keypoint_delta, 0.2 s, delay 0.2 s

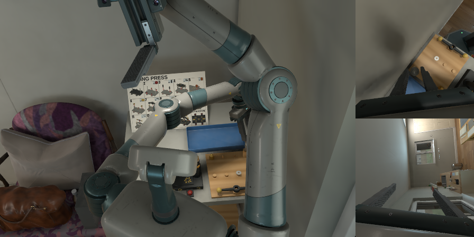R -106 216 421, -15 -9 -98, 22 97 -12, 128. L 241 1113 1121, 20 96 -17, -67 0 -74, 40. Base. Camera 2119, -5 66 75, 100 7 0

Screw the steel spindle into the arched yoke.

R500500500 L501521500499499499499499499 B500500500
